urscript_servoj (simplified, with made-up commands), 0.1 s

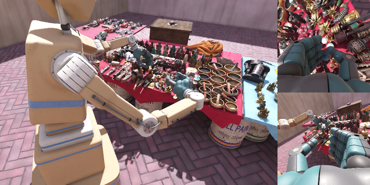R joints 50 16 62 100 -77 27, 696 6 650, 11 99 -7, 94 -12 -33, 42, tips 0 -36 180, 43 32 183, 14 32 183, -14 32 183, -43 32 183. L joints 45 49 55 73 -71 -5, 746 471 539, 49 -37 -79, -87 -29 -40, 14, tips 0 23 179, 43 -16 184, 14 -16 184, -14 -16 184, -43 -16 184. Torso joints 183. Camera 80 -767 1207, 35 74 -57, 91 -41 4
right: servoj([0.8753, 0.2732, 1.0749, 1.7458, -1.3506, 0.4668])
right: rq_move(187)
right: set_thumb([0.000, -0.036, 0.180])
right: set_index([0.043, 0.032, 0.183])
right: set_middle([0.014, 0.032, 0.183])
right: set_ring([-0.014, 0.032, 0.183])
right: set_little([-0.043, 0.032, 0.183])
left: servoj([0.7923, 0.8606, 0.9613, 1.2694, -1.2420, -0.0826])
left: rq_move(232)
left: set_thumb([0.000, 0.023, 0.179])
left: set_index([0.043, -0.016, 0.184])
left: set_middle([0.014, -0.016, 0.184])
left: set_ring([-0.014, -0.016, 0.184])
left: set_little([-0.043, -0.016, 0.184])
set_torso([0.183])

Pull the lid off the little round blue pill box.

right: servoj([0.8754, 0.2730, 1.0750, 1.7449, -1.3502, 0.4672])
right: set_thumb([0.000, -0.035, 0.180])
left: servoj([0.7972, 0.8763, 0.9816, 1.2774, -1.2624, -0.0629])
left: rq_move(255)
left: set_thumb([0.000, 0.014, 0.176])
left: set_index([0.043, -0.011, 0.182])
left: set_middle([0.014, -0.011, 0.182])
left: set_ring([-0.014, -0.011, 0.182])
left: set_little([-0.043, -0.012, 0.182])
